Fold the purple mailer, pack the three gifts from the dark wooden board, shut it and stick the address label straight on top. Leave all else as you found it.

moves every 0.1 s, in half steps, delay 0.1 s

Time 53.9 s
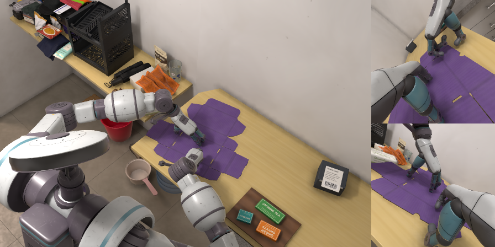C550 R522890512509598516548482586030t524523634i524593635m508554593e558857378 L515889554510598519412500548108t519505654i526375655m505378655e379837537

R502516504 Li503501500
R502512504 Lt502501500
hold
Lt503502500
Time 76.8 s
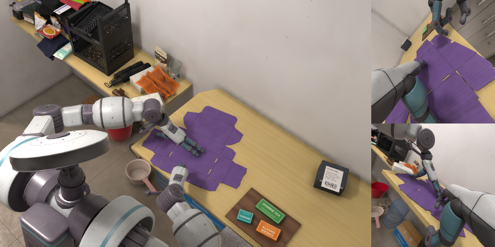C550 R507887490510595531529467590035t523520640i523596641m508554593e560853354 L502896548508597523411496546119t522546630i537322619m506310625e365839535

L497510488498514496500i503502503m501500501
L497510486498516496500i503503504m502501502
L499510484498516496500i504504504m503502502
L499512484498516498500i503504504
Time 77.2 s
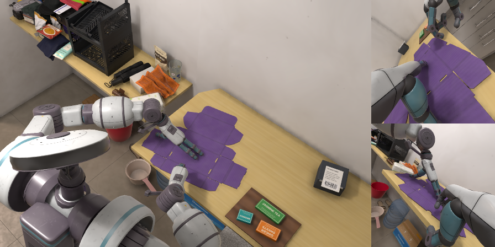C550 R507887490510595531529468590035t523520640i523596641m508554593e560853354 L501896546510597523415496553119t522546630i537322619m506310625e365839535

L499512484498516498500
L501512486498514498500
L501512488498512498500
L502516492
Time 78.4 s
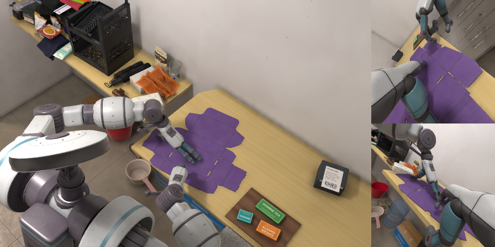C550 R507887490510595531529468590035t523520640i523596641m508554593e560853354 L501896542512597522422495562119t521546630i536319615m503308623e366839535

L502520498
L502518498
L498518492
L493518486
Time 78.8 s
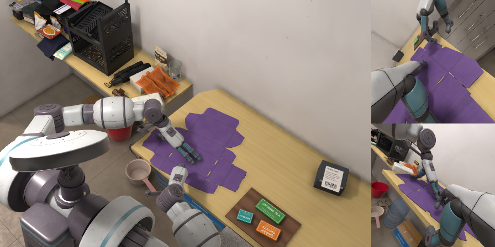C550 R507887490510595531529468590035t523520640i523596641m508554593e560853354 L501896542512597521422496562119t521546630i538321618m505310625e366839535

L489520483
L489520481i499501500m502499498
L487520479i498501500
L487518481i498501500m503498496e484502497
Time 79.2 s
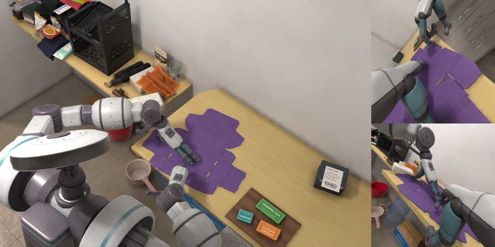C550 R507887490510595531529468590035t523520640i523596641m508554593e560853354 L500896540513597521422497563119t517545630i538323619m505311627e364839535

L491518486m504499498
Li503503504m504501500
Li506504506m502502504
hold
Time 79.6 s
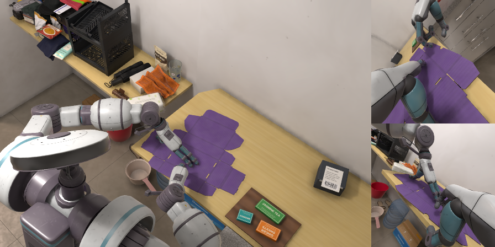C550 R507887490510595531529467590035t523520640i523596641m508554593e560853354 L498896538513597521423496564119t516545630i534322617m508309623e363838535

L496516494
L491518488i504501501m495503503
L485518483i504502501m493503503
L483518481i505501499m492503501
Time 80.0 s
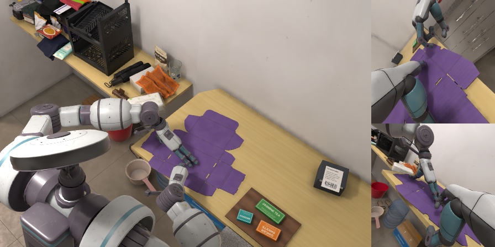C550 R507887490510595531529467590035t523520640i523596641m508554593e560853354 L498896538513597521423497563119t515545630i537322619m508310625e362838535

L483516481i505502501m495504502
L481516481i505503503m500503502
L481516481i503504506m507501502
L481516481
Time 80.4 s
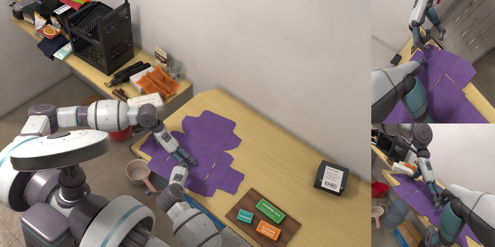C550 R507887490510595531529467590035t523520640i523596641m508554593e560853354 L495896534513597521423496564119t515545630i539322617m500313626e359838534

L483516481
L487518487
hold
hold
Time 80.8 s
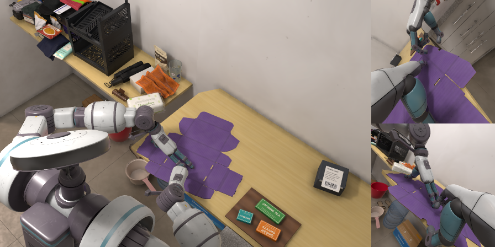C550 R507887490510595531529467590035t523520640i523596641m508554593e560853354 L493896532514597521423497563119t516545630i539322619m506312627e357839534

L500518502498494500500
L504518506498486500500
L506518510498482498500i496501500m499499499
R502502502 L509518512500480498500i490501501m498498498
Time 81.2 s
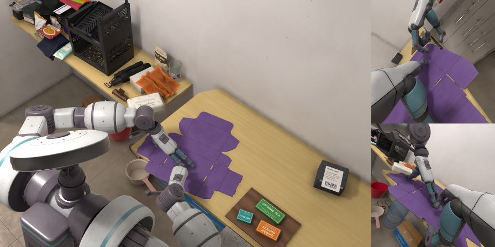C550 R507887490510595531529467590035t523520640i523596641m508554593e560853354 L494896532512597521420497560119t515545630i543322619m508312626e357839534

R506508500504502500500 L509518512500478500500i486502501m497499500
R510512500506502498500 L509516512498478498500i488503502m497501502
R508518502508502498500 L507514512498478496500i494505504m497503504
R506520506506500498500 L507516512498480496500i503504505m499505506
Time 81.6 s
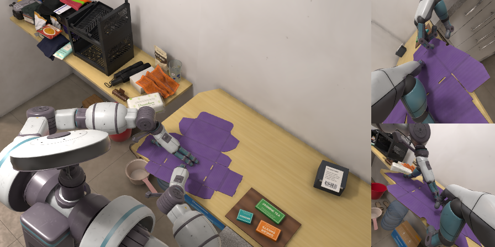C550 R508888490512594533530465589035t523520640i523596641m508554593e559853352 L495896535509597523413496549119t515545630i528323619m505309624e358840533

R502522506504500500500 L504520508498486498500
R504518508504500500500 L500524504498492500500
L498528500500494502500i512498499m504501500
R502506502 L498530500i516499499m505500498
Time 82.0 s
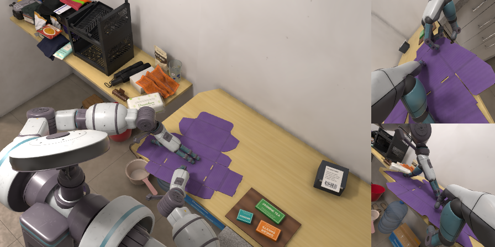C550 R509892491512592537530461587035t523520640i523596641m508554593e557855350 L496896536508597524410496544119t516545630i532324620m505310626e359841533

L498530500500496504500i520501499m506499497
Li517505504m504503502
Li511509509m502505506
Li501513514m498507510
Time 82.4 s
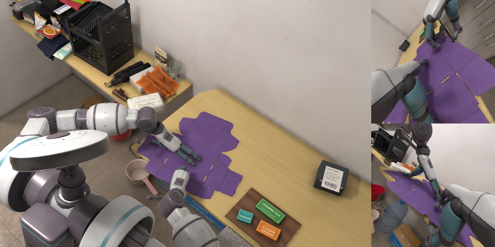C550 R509892491512592537530461587035t523520640i523596641m508554593e557855350 L496896537506597524409495542119t516545630i547318613m510308622e359841533

L496530496
Li484496496m494502504
R504502508 Li480492488m494501502
R509506516 Li480492488m494501501
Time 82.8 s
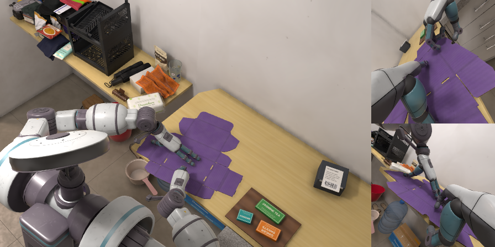C550 R509892491512592537530461587035t523520640i523596641m508554593e557855350 L496896536507597523410497543119t515545630i539320617m505310626e359841532

R513508521 Li486494487m498501500
R511506519 Li505501502m503499497
R507502514 Li512507511m508500498
R504496510498500500500e509492512
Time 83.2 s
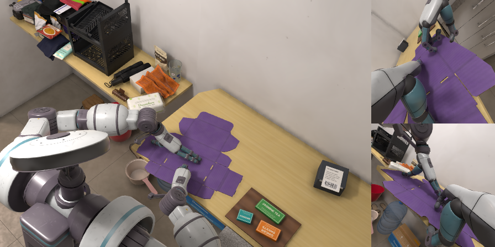C550 R511893494512592537530461587035t523520640i523596641m508554593e557855352 L496897536505597525410493543119t515545630i526315608m502305619e360841533

R504490506496500500500e511492514
R504486506496502500500e509494514 Li510512514m503508512
R504486506494504502500 Li513518519m502508512
R508484510492506502500 Li517522521
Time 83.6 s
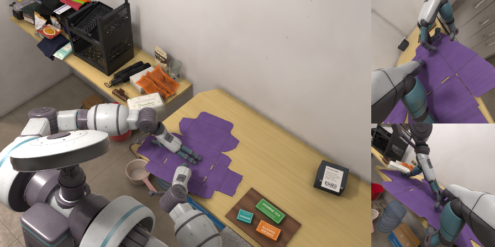C550 R511891495512593535530463588037t524518640i523596641m508554593e558855354 L497897537505597525409494542119t516545630i535318614m507306620e360841533

R513484511490506504500t499502499 Li516523520m501512514
R519484513488508505500t499503498 Li513523519m500514515
R525482515486508505500t498505498 Li507520517m498513513
R531482517488510505500 L492534498502502506500
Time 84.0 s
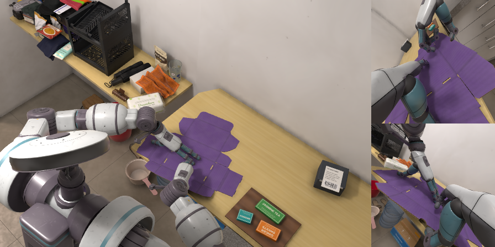C550 R513888495511596527536471589040t526515641i523596641m508554593e560854358 L497896537508597523409498541119t517545630i545325622m507313630e359841532

R535478516490510504500t496507497
R535478514490510504500t497505498
R533472518490508504500t497504498 Li488493493m501491489
R533470524492506502500 Li481491490m501489485
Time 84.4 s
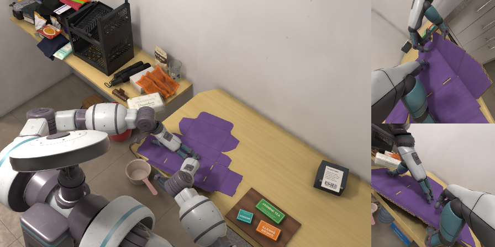C550 R519884497509597520543478587035t524520640i523596641m508554593e561853364 L497895536509597522409499542119t517545630i544327623m506315632e358841532

R534470534494504502500t497503498 L492536500i480491489m502490486
R530476545e512488541 Li485496491m503493488
R526484549t499502499e508490542 Li500501501m504500500
R524492549e504496536 Li516501502m505508511
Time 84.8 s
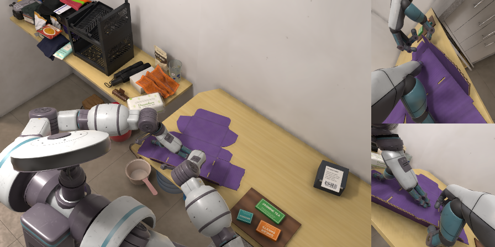C550 R525879504509598517545481587034t521521639i523596641m508554593e564851370 L496897536504597526409492542119t515545630i521318611m505302613e360841533

R522502547t501501500e498500532 Li521502505m501509514
R520512541t501501500e495502526 Li521500501m500509513
R520518535e495504520 Li521499496m497509512
R515524529t501500500e495508514 Li521500495m497513515
